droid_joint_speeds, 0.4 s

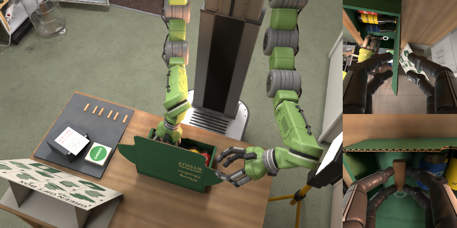R joints -20 6 38 64 125 126 61, 561 -73 820, 18 -13 -97, -2 99 -14, 16, tips 19 -16 146, 18 16 147, -18 12 146, -18 -13 145. L joints 15 35 34 43 104 -139 -113, 656 164 1010, 12 -73 -67, 98 18 -1, 25, tips 19 21 146, 18 -21 146, -18 -21 147, -18 21 147. Torso joints 683. Base. Camera 1089 161 1910, -52 -20 -83, -35 94 -1

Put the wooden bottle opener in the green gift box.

[0.06, -0.01, -0.07, 0.04, 0.14, -0.10, 0.04, 0.99, 0.000, 0.000, 0.000, 0.000, 0.000, 0.000, 0.000, 0.000, 0.000, 0.000, 0.000, 0.000, 0.00, 0.00, 0.00, 0.00, 0.00, 0.00, 0.00, 0.80, 0.000, 0.000, 0.000, 0.000, 0.000, 0.000, 0.000, 0.000, 0.000, 0.000, 0.000, 0.000, 0.000, 0.000, 0.000, 0.000]
